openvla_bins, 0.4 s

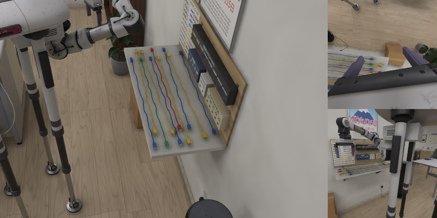R -370 -482 1819, -6 72 70, -58 -59 56, 110. Base. Camera 1988, 8 -72 -69

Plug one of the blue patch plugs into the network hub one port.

178 166 97 135 146 122 255 128 128 128
